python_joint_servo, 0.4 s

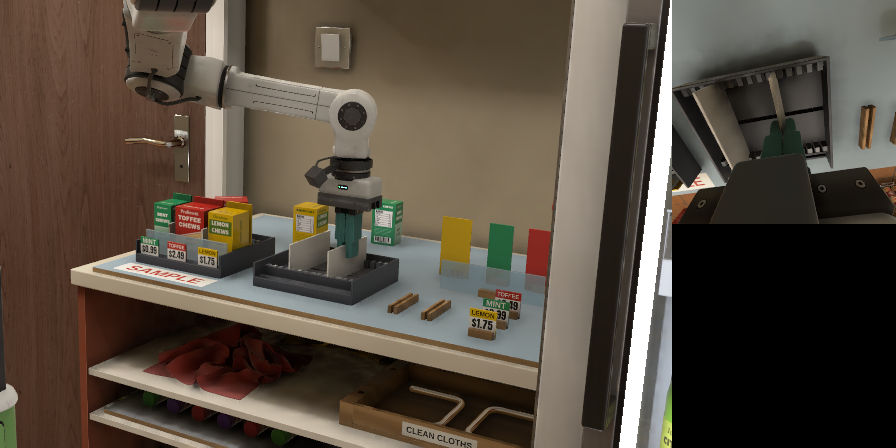R joints -49 69 106 109 -64 -82 -65, 693 -70 71, 0 0 -100, 0 -100 0, 6. Torso joints 558. Base. Camera -579 -747 436, 85 47 -22, 49 -87 4
arm.servo_j([-0.858, 1.201, 1.858, 1.901, -1.120, -1.439, -1.129])
arm.gripper.move(0.006)
torso.move(0.558)
base.move(0.000, 0.000, 0.000)

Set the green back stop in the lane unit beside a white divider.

arm.servo_j([-0.845, 1.268, 1.792, 1.959, -1.202, -1.492, -1.147])
arm.gripper.move(0.014)
